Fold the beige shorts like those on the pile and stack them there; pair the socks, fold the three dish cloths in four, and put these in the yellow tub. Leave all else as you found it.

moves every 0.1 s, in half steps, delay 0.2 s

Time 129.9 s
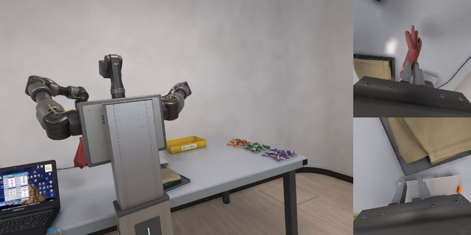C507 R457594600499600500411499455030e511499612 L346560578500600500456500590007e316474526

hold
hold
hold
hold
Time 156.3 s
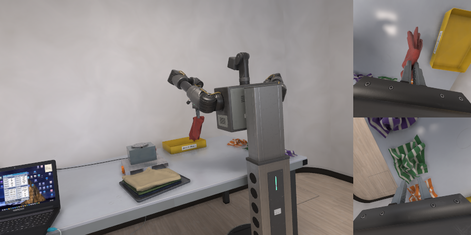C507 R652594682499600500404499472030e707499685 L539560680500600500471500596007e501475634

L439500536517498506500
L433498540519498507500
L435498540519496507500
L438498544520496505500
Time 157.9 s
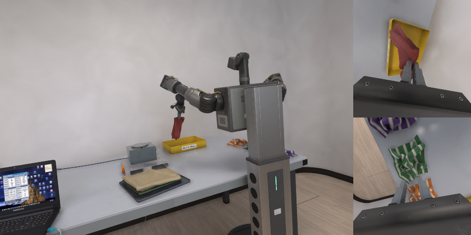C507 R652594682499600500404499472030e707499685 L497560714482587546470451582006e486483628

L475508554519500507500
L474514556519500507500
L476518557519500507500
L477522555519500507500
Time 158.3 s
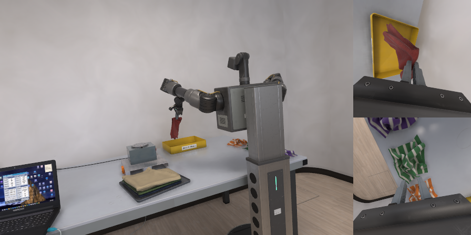C507 R652594682499600500404499472030e707499685 L492561726479580556472440575006e485489631

L478524556519500507500
L478528558519500507500
L479532559519500507500
L479534559519500507500
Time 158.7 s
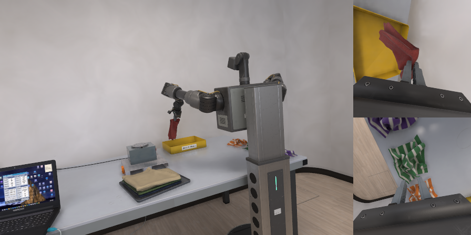C507 R652594682499600500404499472030e707499685 L487566737475571566475430566006e486496635

L483536560519500507500
L483536560519500507500
L486536558519500507500
L487530547515500505500
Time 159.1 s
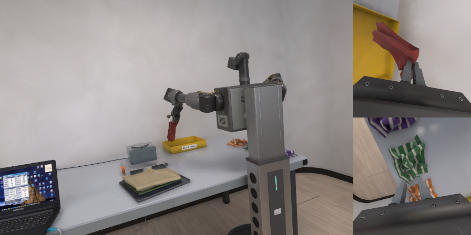C507 R652594682499600500404500472030e707499685 L483573749472561574478421557006e489507640

L493522534512500503500
L498510519
L502502505504502502500
hold
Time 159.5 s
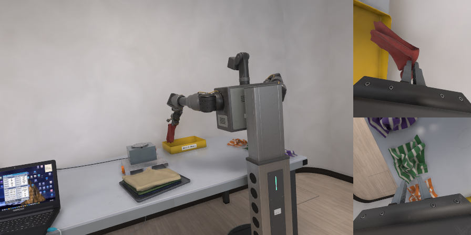C507 R652594682499600500404500472030e707499685 L480579758470554579480416550006e494517645

hold
hold
hold
hold
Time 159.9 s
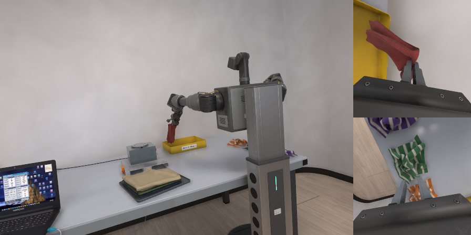C507 R652594682499600500404499472030e707499685 L480579758470553580481415550006e494518645

hold
hold
hold
hold
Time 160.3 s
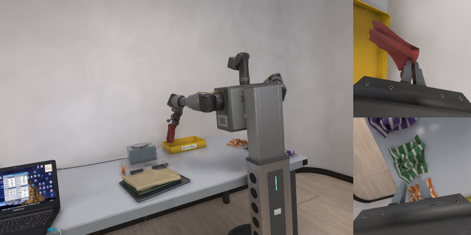C507 R652594682499600500404499472030e707499685 L481579758471553579481415550006e494518645

hold
hold
hold
hold
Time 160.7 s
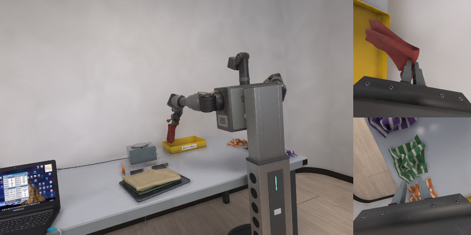C507 R652594682499600500404499472030e707499685 L481579758471553579481415550006e494518645

hold
hold
hold
hold
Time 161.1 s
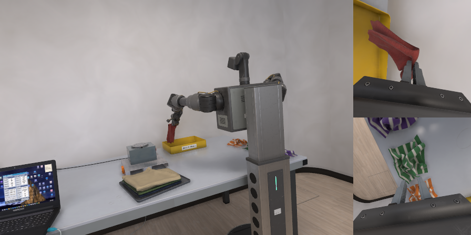C507 R652594682499600500404499472030e707499685 L480579758471553579481415550006e494518645

hold
hold
L499510502
L498524504
L498538504
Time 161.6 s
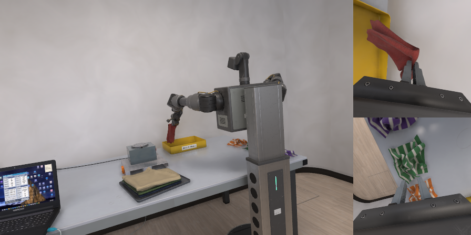C507 R652594682499600500404499472030e707499685 L480579759470553579481415550006e494519645

L497542503
L501546498498500499500
L503542495
L508538482494500499500
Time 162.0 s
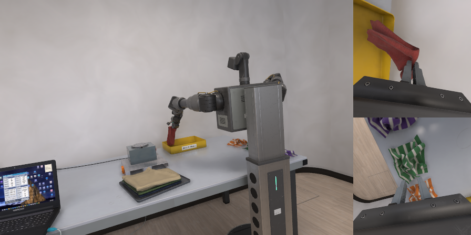C507 R652594682499600500404499472030e707499685 L480587759470553579481415550006e495523646

L510536469492498498500
L513534462491500496500
L514536460491500496500
L511536461489500495500
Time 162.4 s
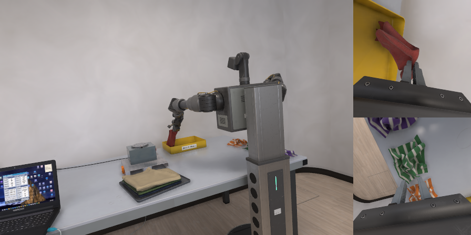C507 R652594682499600500404499472030e707499685 L482595755471557577480418553006e495527646

L514536465486500496500
L512536464485500495500
L514536465485500495500
L514536465485500493500
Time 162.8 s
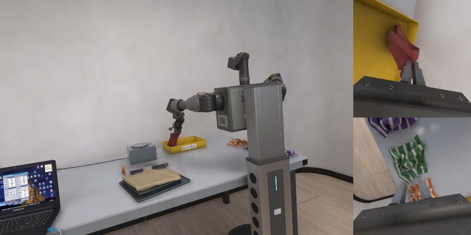C507 R652594682499600500404499472030e707499685 L484602747473564572478423560006e491527643

L514536465485500493500
L512538466483500494500
L511540467483500494500e508502506
L513542467481500493500e510504507
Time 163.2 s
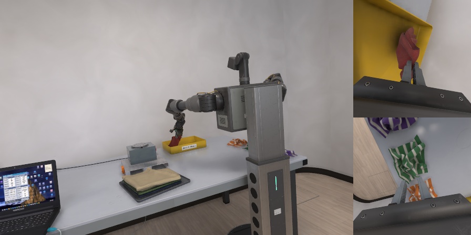C507 R652594682499600500404499472030e707499685 L487609740476572565474431567006e490528642

L513540467479500493500
L513540468479500493500
L510544469479500493500
L510546469477500492500
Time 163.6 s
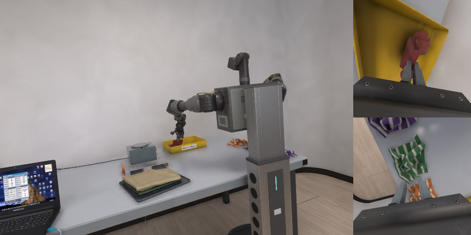C507 R652594682499600500404499472030e707499685 L490619733480582553471443577006e492530643

L511542472477500492500
L513544473479500493500
L510544474479500493500
L507536479483500494500
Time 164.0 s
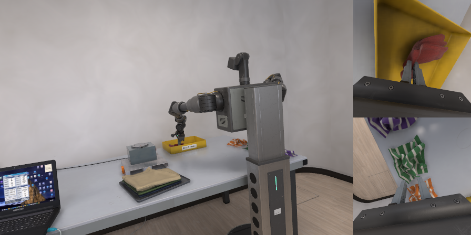C507 R652594682499600500404500472030e707499685 L492627728484589542469455584006e495533645

L504524486489500495500
L503512493495500497490
hold
hold
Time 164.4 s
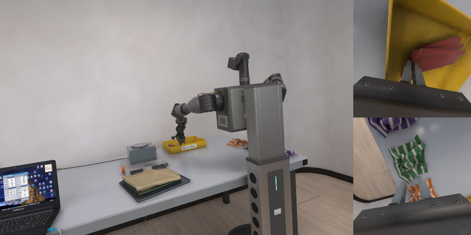C507 R652594682499600500404499472030e707499685 L493633724488594533467465588006e499538647

hold
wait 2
L498498504498500499523
L497498505
L497496507
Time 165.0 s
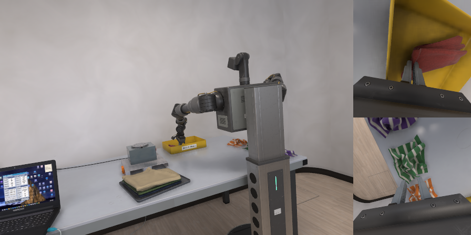C507 R652594682499600500404499472030e707499685 L493633724488594532467466588006e500538647

L497494505
L497488505
L498482504
L499468502
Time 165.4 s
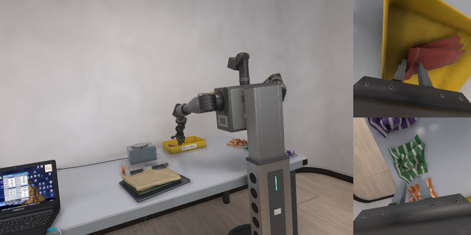C507 R652594682499600500404499472030e707499685 L493632725488594532467466588029e502538648

L501454498
L502440496
L503434493
L503434488e475442488
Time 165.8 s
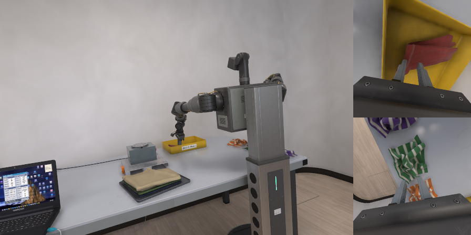C507 R652594682499600500404499472030e707499685 L493625726488594532467466588029e500534648

L506444483
L506468487500500500500
L503488495
hold
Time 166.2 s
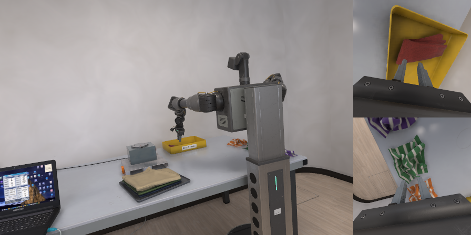C507 R652594682499600500404499472030e707499685 L494613723488594532467466588029e495523645

L499500502
hold
B499500497
B496500488
